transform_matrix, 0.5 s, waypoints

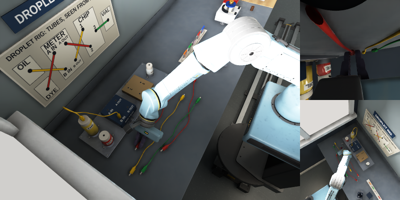R 544 486 866, 0 71 -70, -100 1 1, 12. Camera 351 620 1545, 32 -41 -85, -84 -54 -6
matrix: -0.009 -1.000 0.001 0.544 -0.703 0.007 0.711 0.486 -0.711 0.005 -0.703 0.866; gripper: 0.012

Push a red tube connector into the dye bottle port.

matrix: 0.508 -0.860 0.052 0.557 -0.706 -0.381 0.597 0.496 -0.493 -0.340 -0.801 0.910; gripper: 0.000
